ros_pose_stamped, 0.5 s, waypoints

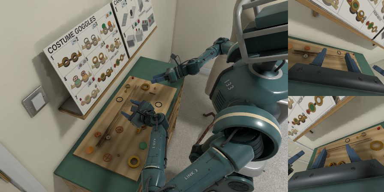R 456 -139 221, 86 34 -39, 19 -91 -38, 60. L 494 101 225, 85 -38 -35, -27 -90 33, 60. Base. Camera 196 625 911, 27 -65 -71, -92 -39 0
right_pose: {position: {x: 0.4563, y: -0.1388, z: 0.2205}, orientation: {x: -0.834, y: 0.017, z: -0.509, w: 0.215}}
right_gripper: {position: 0.0604}
left_pose: {position: {x: 0.4943, y: 0.1006, z: 0.2254}, orientation: {x: 0.823, y: -0.028, z: 0.525, w: 0.216}}
left_gripper: {position: 0.0597}
base: {forward: 0.0000, left: 0.0000, turn_left: 0.000}

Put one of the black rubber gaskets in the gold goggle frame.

right_pose: {position: {x: 0.4363, y: -0.1868, z: 0.1050}, orientation: {x: -0.937, y: -0.051, z: -0.345, w: 0.016}}
left_pose: {position: {x: 0.4328, y: 0.1452, z: 0.1055}, orientation: {x: 0.932, y: -0.098, z: 0.346, w: 0.039}}
base: {forward: -0.0001, left: 0.0000, turn_left: 0.000}
